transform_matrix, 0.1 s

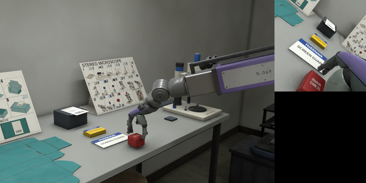R 678 125 58, 0 0 -100, 97 -26 0, 64, tips 15 8 122, 23 87 123, 6 87 123, -9 31 78, -18 32 70. Base. Camera 62 1126 530, 51 -83 -24, -85 -53 3
matrix: 0.261 0.965 0.004 0.678 0.965 -0.261 0.000 0.125 0.001 0.004 -1.000 0.058; gripper: 0.064; thumb: 0.015 0.008 0.122; index: 0.023 0.087 0.123; middle: 0.006 0.087 0.123; ring: -0.009 0.031 0.078; little: -0.018 0.032 0.070
base: 0.000 0.000 0.000

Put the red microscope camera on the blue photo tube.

matrix: 0.261 0.965 0.004 0.677 0.965 -0.261 0.000 0.125 0.001 0.004 -1.000 0.045; thumb: 0.015 0.010 0.122; index: 0.023 0.088 0.123; middle: 0.006 0.086 0.123; little: -0.018 0.032 0.071
